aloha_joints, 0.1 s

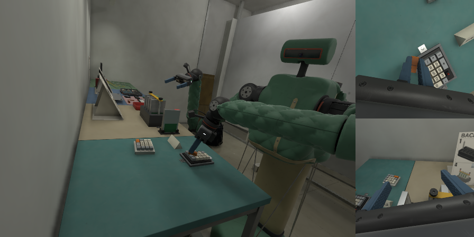R joints 13 40 33 144 -124 91 6, 563 -468 297, 93 13 -35, 18 -98 12, 110. L joints 93 33 -96 119 -104 68 41, 670 -43 81, 24 -27 -93, -75 -66 0, 15. Torso joints 602. Base. Camera 1094 442 391, -54 -80 -28, -84 51 15
[1.627, 0.580, -1.677, 2.085, -1.810, 1.195, 0.711, 0.13, 0.227, 0.691, 0.577, 2.521, -2.171, 1.580, 0.103, 1.00, 0.602, 0.000, 0.000, 0.000]

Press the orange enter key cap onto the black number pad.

[1.648, 0.515, -1.698, 2.143, -1.894, 1.280, 1.095, 0.10, 0.227, 0.689, 0.577, 2.521, -2.171, 1.581, 0.102, 1.00, 0.601, 0.000, 0.000, 0.000]
